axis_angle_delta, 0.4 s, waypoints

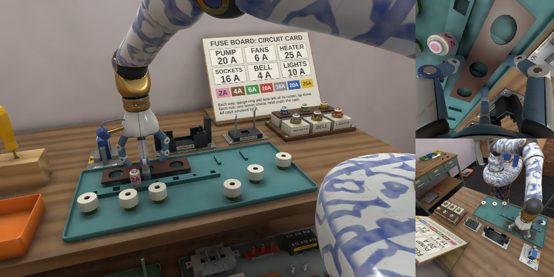R 510 402 22, -1 0 -100, 100 0 -1, 82, tips 0 -49 147, 43 24 147, -43 25 146. Base. Camera -110 384 371, 88 -21 -43, -24 -97 -4

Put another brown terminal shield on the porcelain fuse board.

position: 0.0 -0.1 -0.2; gripper: 7.2; thumb: 0.0 0.3 0.0; index: -0.5 -0.2 0.0; middle: 0.4 -0.3 0.0
base: 0.0 0.0 0.0
